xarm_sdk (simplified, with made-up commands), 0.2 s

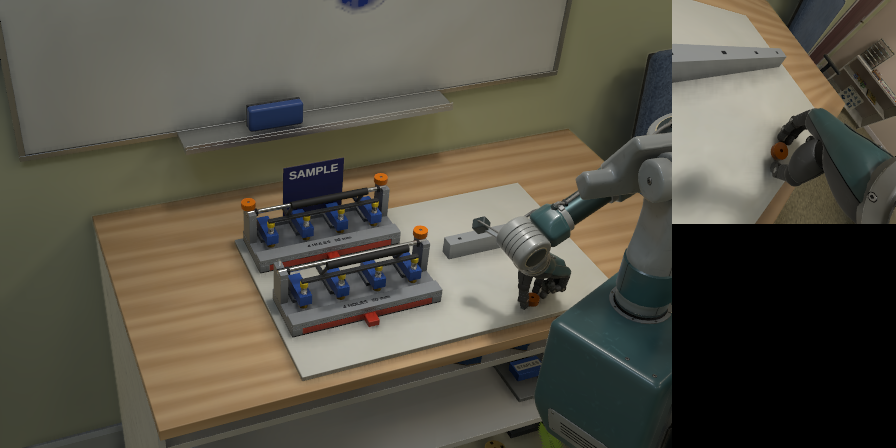R 366 -288 26, 0 -1 -100, 4 -100 1, 35, tips 15 22 124, 23 71 125, 6 72 125, -10 40 66, -22 39 60. Camera -320 953 1197, 56 -57 -60, -69 -72 4
arm.set_servo_cartesian([366.2, -288.0, 25.9, 179.6, 0.0, 2.4])
arm.set_gripper_position(308)
arm.move_thumb(14.8, 21.8, 124.4)
arm.move_index(23.4, 71.4, 125.3)
arm.move_middle(6.2, 71.9, 124.9)
arm.move_ring(-10.2, 40.5, 66.0)
arm.move_little(-21.8, 38.7, 59.7)

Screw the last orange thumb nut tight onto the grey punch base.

arm.set_servo_cartesian([367.1, -288.8, 26.4, 179.4, 0.1, 2.4])
arm.set_gripper_position(226)
arm.move_thumb(14.8, 26.8, 124.4)
arm.move_index(23.4, 66.4, 125.3)
arm.move_middle(6.2, 67.9, 124.9)
arm.move_ring(-10.3, 40.6, 66.1)
arm.move_little(-21.3, 39.2, 59.3)
